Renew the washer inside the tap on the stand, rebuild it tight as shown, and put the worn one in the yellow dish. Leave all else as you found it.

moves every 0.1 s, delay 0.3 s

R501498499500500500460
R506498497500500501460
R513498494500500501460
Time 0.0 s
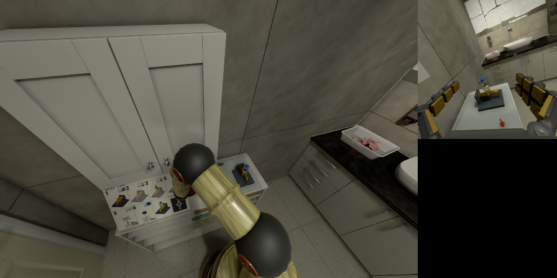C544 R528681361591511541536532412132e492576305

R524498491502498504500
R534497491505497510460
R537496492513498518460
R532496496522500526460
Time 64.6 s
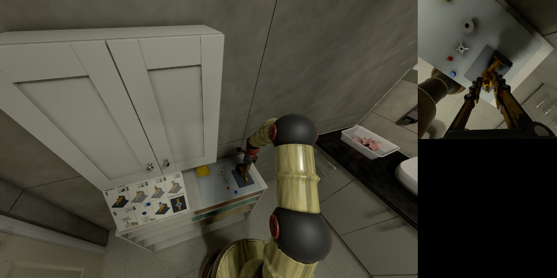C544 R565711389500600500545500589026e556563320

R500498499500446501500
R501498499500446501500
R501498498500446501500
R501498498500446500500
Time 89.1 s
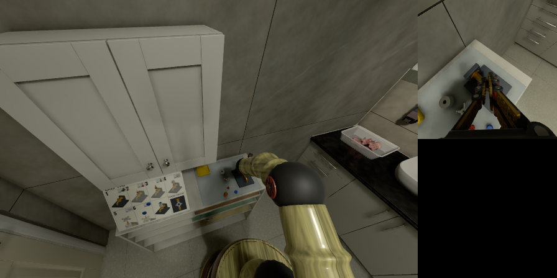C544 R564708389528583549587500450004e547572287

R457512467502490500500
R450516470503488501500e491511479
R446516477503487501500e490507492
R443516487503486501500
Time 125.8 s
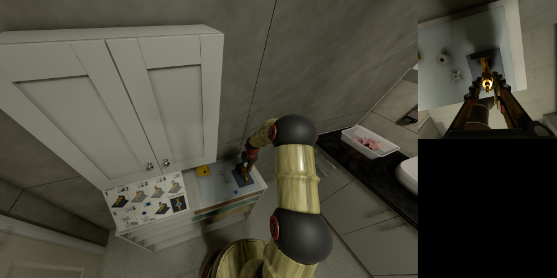C544 R564711389500600501599500512027e556563320

hold
hold
hold
R500499499500479500500
R500499499500458500500
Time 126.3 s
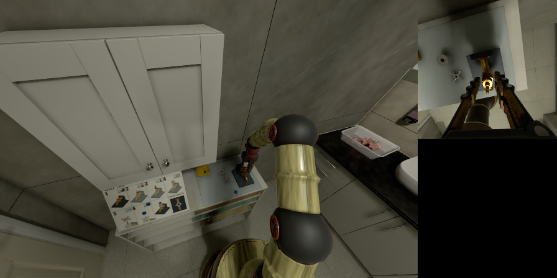C544 R564711389500600500599500511037e556563319

R500499499501449500500
R501498499501449500500
R501498498500449500500
R500498499500449501500
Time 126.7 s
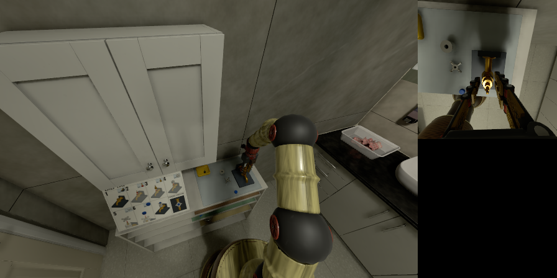C544 R564711389500600500587500549037e556564320

R500498499500449501500
R501498499501450500500
R501498499501450500500
R500499499501449500500
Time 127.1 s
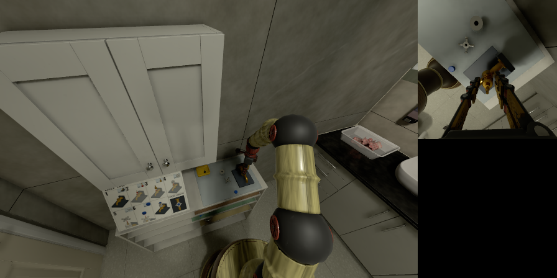C544 R564711389500600500538500593037e556564320

R500499499500449500500
R500499499500449500500
R500498499500449501500
R500498499501449501500
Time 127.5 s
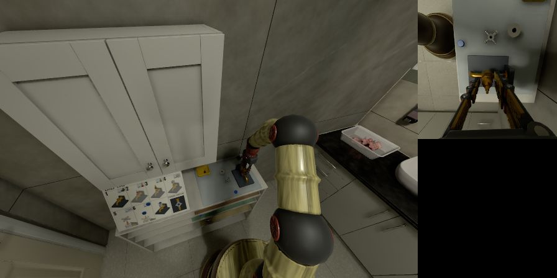C544 R564711389500600500455500589037e556564319

R501498499501449500500
R501499499501450500500
R500498499501450500500
R500498499500449500500
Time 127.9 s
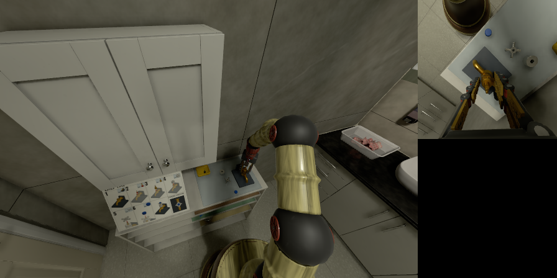C544 R564711389499600500406499533037e556564319

R500498499500449500500
R500499499501449500500
R501499499501449500500
R501498499501453500462
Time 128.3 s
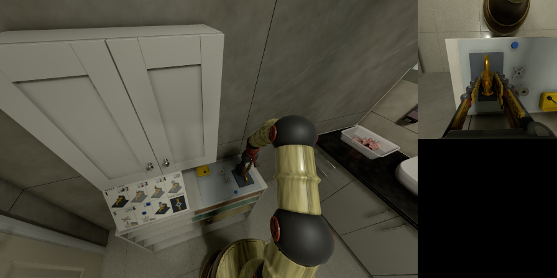C544 R564711389500600500409499459037e556564319

R500498499500470500500
R500498499500489500500
hold
hold
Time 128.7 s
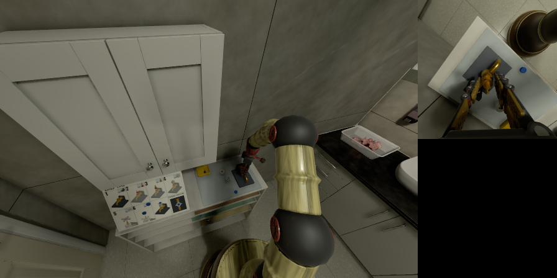C544 R564711389500600500457500410037e556564319

hold
hold
hold
hold
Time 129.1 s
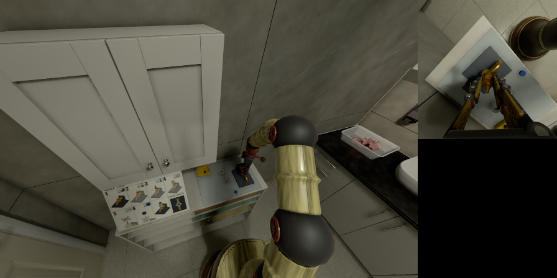C544 R564711389500600500461500408027e556564319

hold
hold
R501498499
hold
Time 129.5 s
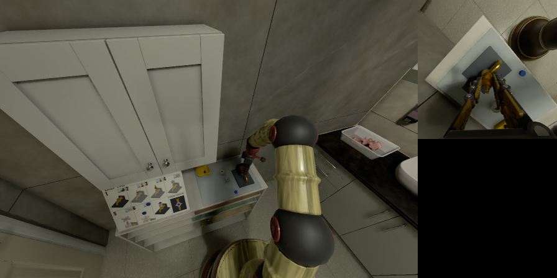C544 R564711389500600500460500408026e556564319

hold
R501498499500521500500
R501498499500543500500
R501498499500551500500
R501498499499551500500
R501498499499551500500
R501498499499551500500
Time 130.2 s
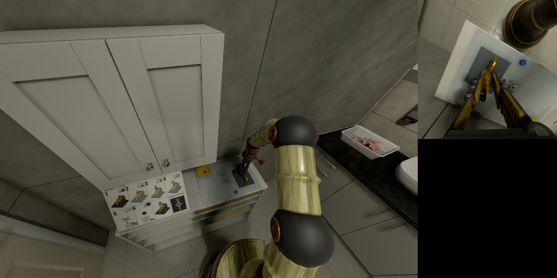C544 R564711389500600500427500431026e556564319

R500498499499551500500
R500498499499551500500
R500498499499551500500
R500498499499551500500
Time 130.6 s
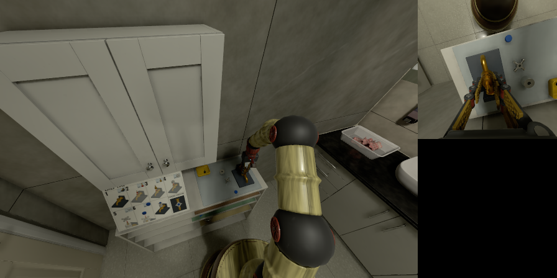C544 R564711389500600500400500491026e557564319

R500498499499551500500
R500498499499551500500
R500498499499551500500
R500498499499549500500
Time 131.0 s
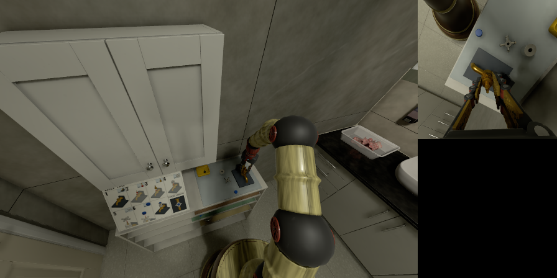C544 R564711389500600500428500570026e556564319

R499498499499539500500
R499498499499529500500
R499498499499524500500
R499498499499521500500
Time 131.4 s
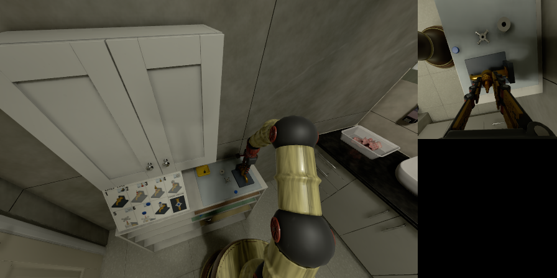C544 R564711389500600501493499600026e556564319

R499498499499514500500
hold
hold
R500498499500502501511
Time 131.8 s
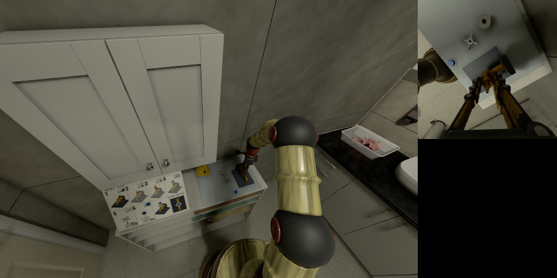C544 R564711389500600501525500597026e556564319

hold
hold
hold
hold
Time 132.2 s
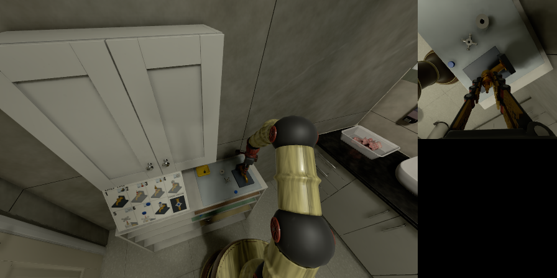C544 R564711389500600500527500596026e556564319

R500498499500500500500
hold
hold
hold
R500492499
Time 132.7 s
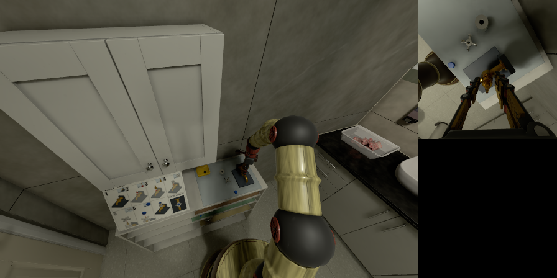C544 R564711389499600500528500596037e556564319

R500483499
R500475499
R501471498
R501469499
R499471500500501500518
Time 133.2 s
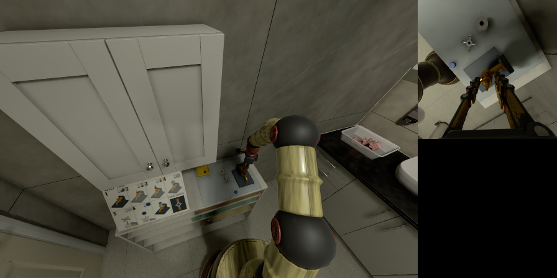C545 R564708389499600500528500596037e556562317

R491481502504505503500
R480491504508511506500
R469502506511517509500
R463509507514520512500
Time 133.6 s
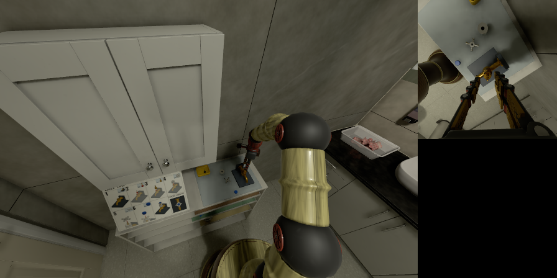C544 R564696389500600501528499596037e555556311

R463514506514520514500
R466515506513519514500
R469517506511517514500
R471519505510516514500
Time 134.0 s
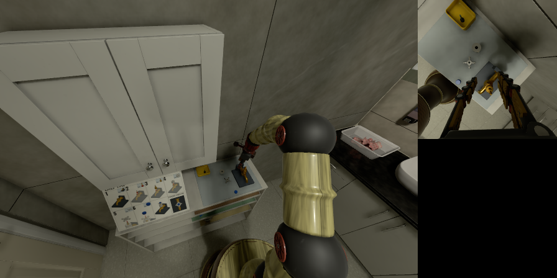C544 R552696392489598517549490587056e553554307

R473519505510515514500
R474522504509514514500
R475527504508513515500
R480528503507510512500
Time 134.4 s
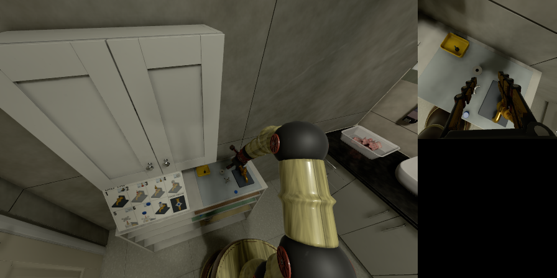C544 R538704395477590537572490569055e551559304

R488523501505506507500
R495515500503503504500
hold
hold
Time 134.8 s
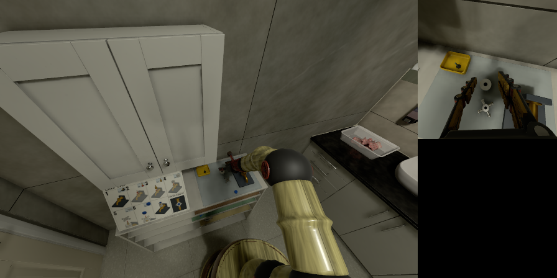C544 R527715398469580551584498554055e548577299

hold
hold
R501507499
R502515498
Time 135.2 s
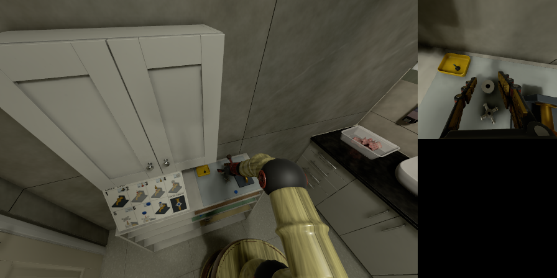C544 R525719398467578554586500552055e548583297

R502519497
R501516498
R501513498
R501509499500500500478
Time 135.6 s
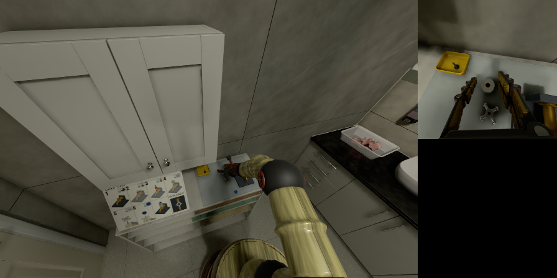C544 R526723398467578554585500552055e548585298

hold
hold
hold
hold
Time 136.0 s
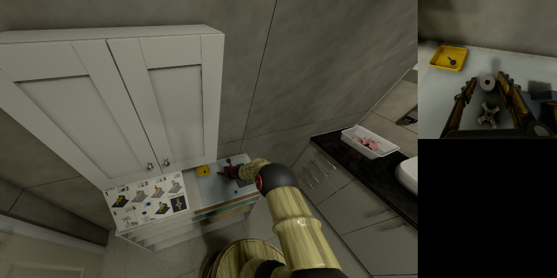C544 R526729398467578554585500552055e548591299

hold
hold
hold
hold
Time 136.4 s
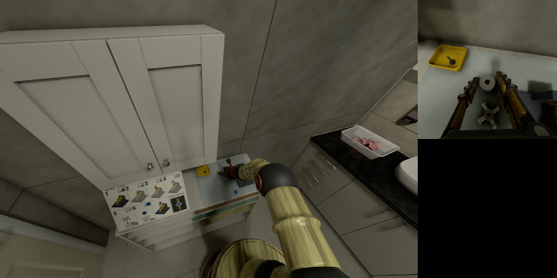C544 R526730398467578554585500552042e548591300

R501494499500500500493
R501487499500500500504
R504475499501501500500
R509463497500502500500
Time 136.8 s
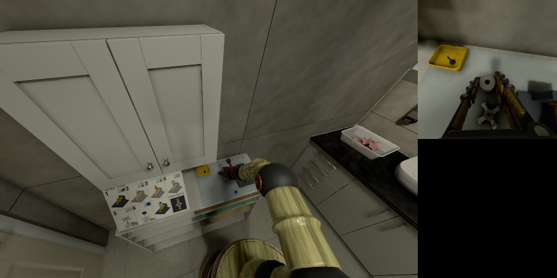C544 R526730398467578554585500552038e548591300

R518455495499503500500
R527451494499505500500
R535452492499506500500
R540455490500507500500
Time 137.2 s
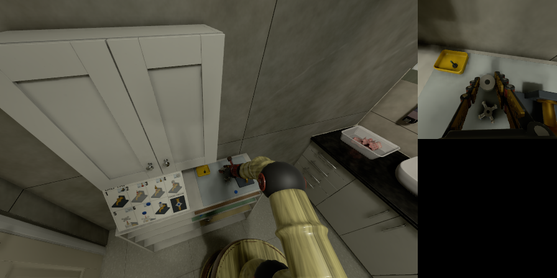C544 R528720397468578555586500550038e549583296

R544459489500508500500
R546463489499509500500
R545471490499509500500
R541480491500508500500
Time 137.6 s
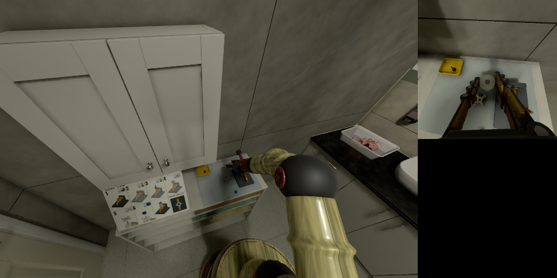C544 R541701394473578557590500543038e552567288

R530492493500506500500
R518501495500504500500e506499504
R508503497e504501506
R503500499e501501503
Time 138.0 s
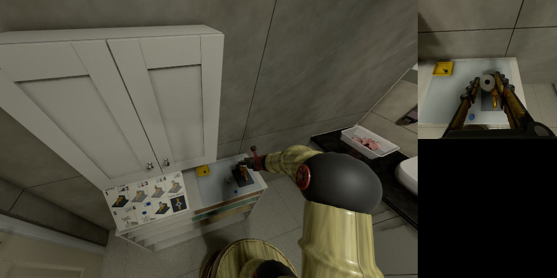C544 R557689390479578559595500533038e556557281

Re501501502
hold
R501498499
R501505499
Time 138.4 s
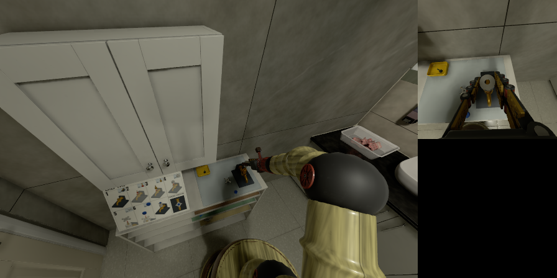C544 R564690389482578560596500528038e558557281

R500513499
R500518499
R501519499
R501519498
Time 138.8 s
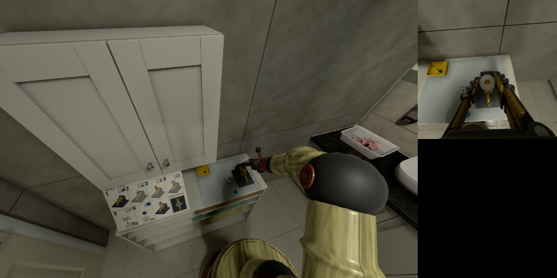C544 R564691389482578560596500528038e558558282

R500520498
R500518499
R500516499
R500511498
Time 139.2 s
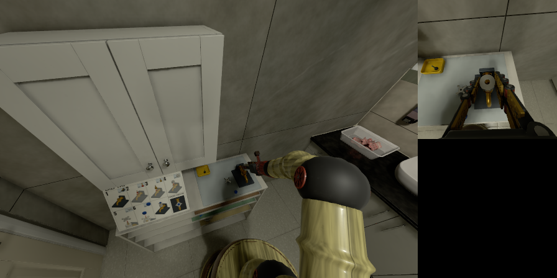C544 R564700389482578560596501528038e559564284

R501512498
hold
R501499499
hold
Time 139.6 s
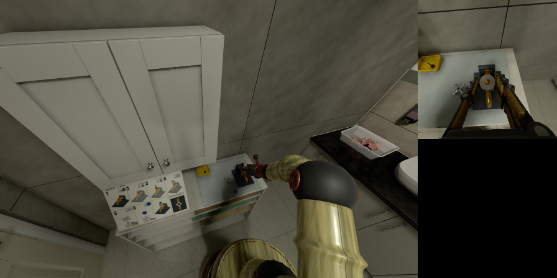C544 R564706390482578560596500528038e559570287

hold
R501498499500500500512
hold
hold
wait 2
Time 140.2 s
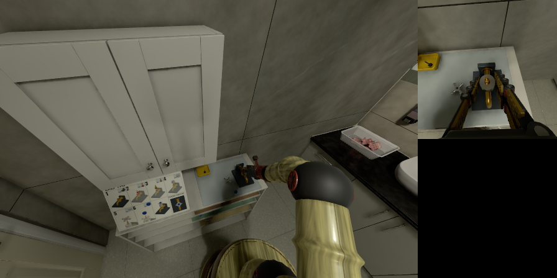C544 R564708389482578560596500528038e559571287

hold
hold
hold
R500491499
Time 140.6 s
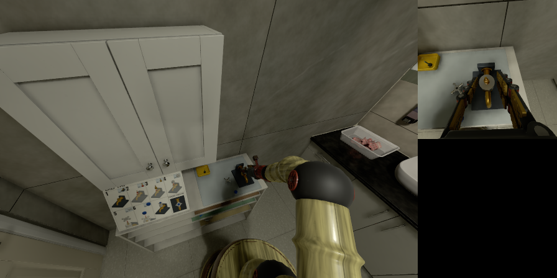C544 R565708389482578560596500528050e559571287

R500483499
R500476499
R500472499
R500470500
R499472500499499499500
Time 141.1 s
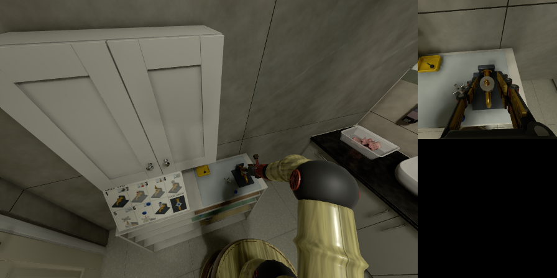C544 R565705389482578560596500528050e559569286

R494481505498494495500
R488491511496488490500
R483502514494482486500
R480507514493477483500
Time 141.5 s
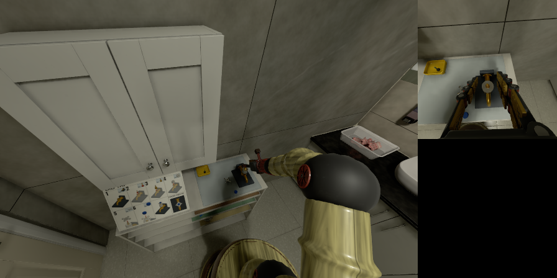C544 R564692389483578560596499529050e558560283

R479510510492475483500
R479511506492475484500
R479513502492473485500
R478516499491470485500
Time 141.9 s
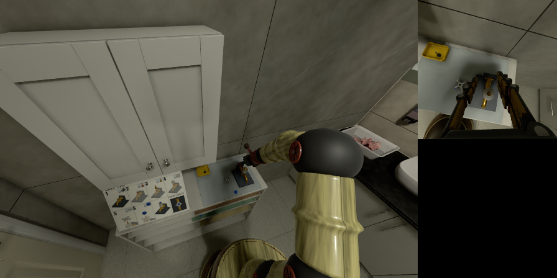C544 R557694395486587547581483556050e556554294

R478519495489468486500
R478522490488467487500
R480525486489467489500
R480528481489468491500
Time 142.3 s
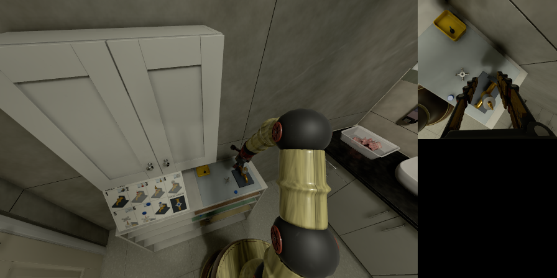C544 R548700396490594533552477582050e551552309

R482530479489471493500
R486531479490476495500
R491529483493482497500
R496523489496490499500
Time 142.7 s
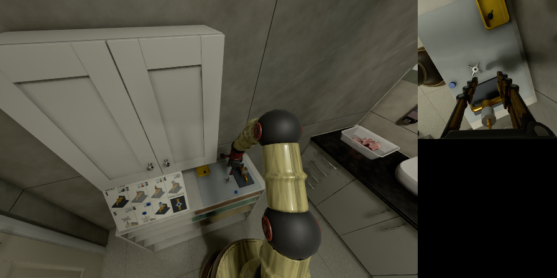C544 R538713389497599510498490599050e545559318

R499514495
R501505498500499501500
hold
R501498499
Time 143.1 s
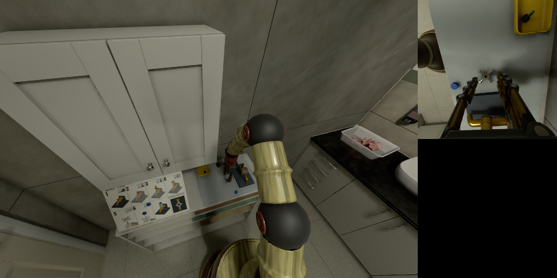C545 R535725384501600500475500597050e540567326

hold
R501502499
R501509500500501500500
R501514500
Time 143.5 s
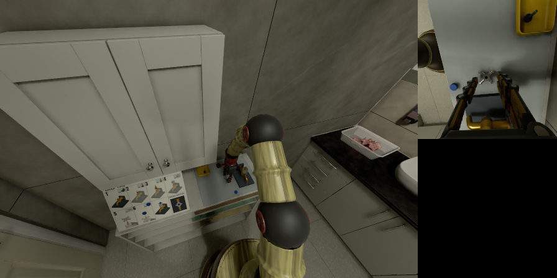C544 R535726384500600500475500597050e540569327

R501514499
R501509499500500500477
R501503499
hold
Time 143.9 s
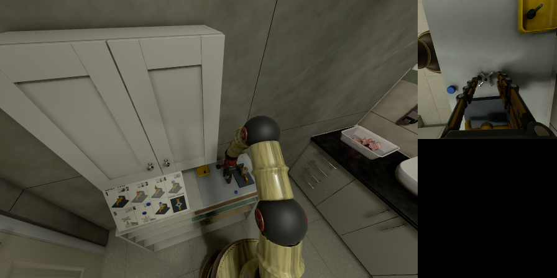C544 R535730384500600500476500597050e540571329

hold
hold
hold
hold
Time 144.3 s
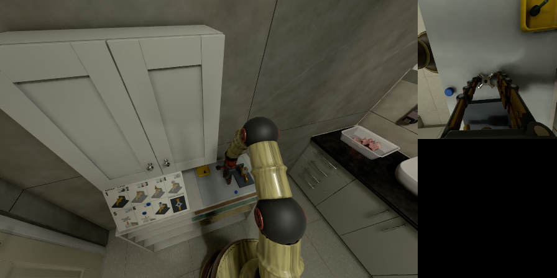C544 R535733384500600500476500597047e540573331

hold
hold
R501494499
R501487499501499500500
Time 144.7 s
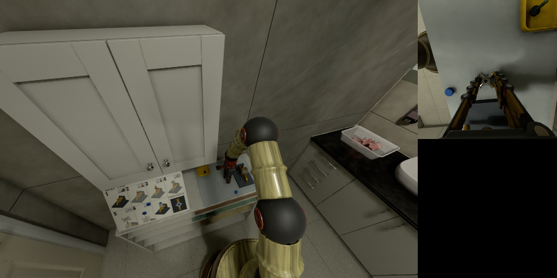C544 R535733384500600500476500597036e540573331

R504473500501493500500
R507461500500485500500
R513454500499472500500
R518453501499461500500
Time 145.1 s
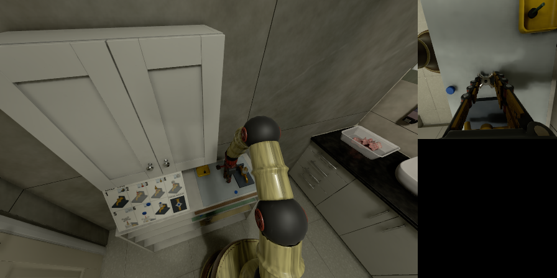C545 R535730383500600500474500596035e540572329

R521456503499454500500
R522462503499451500500
R523467503500449500500
R523469503500449500500
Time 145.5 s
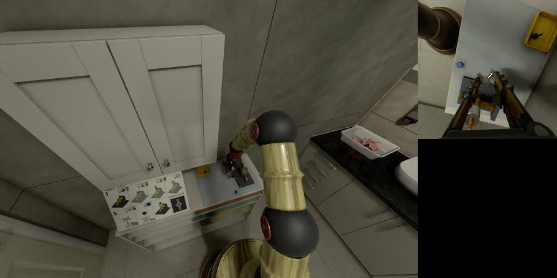C544 R541711385500600501433500575035e544561320

R523472502500449500500
R523474502500448500500
R523478502500448500500
R523482503500449500500
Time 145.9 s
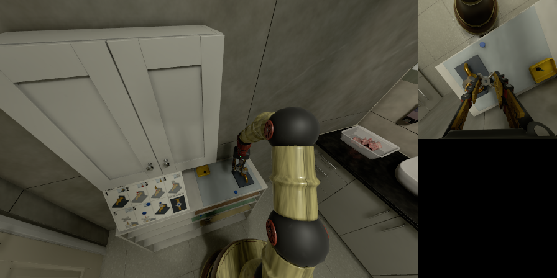C544 R549699386500600500402500518035e548554313

R521490502500452500500
R518498502501457500500
R513506500501470499500
R507510500501484499500
